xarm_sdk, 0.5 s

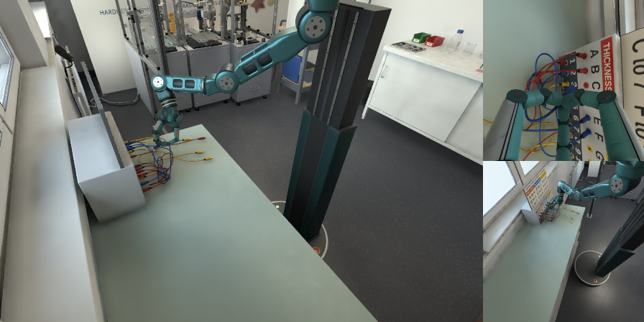R 606 -187 170, 59 38 -71, 77 -51 38, 1, tips 0 -10 137, 5 3 133, -10 5 137. Base. Camera 753 685 792, -40 -65 -64, -86 50 2
arm.set_servo_cartesian([606.4, -186.6, 170.0, 152.0, -36.7, 74.3])
arm.set_gripper_position(7)
arm.move_thumb(0.0, -9.9, 136.8)
arm.move_index(5.1, 2.9, 133.3)
arm.move_middle(-9.5, 5.5, 136.8)
base.move(0.0, 0.0, 0.0)

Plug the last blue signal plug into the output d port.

arm.set_servo_cartesian([667.1, -229.3, 256.7, 155.2, -36.2, 41.6])
arm.set_gripper_position(0)
arm.move_thumb(0.0, 1.2, 129.1)
arm.move_index(-3.1, -2.2, 127.4)
arm.move_middle(3.6, -2.6, 126.1)
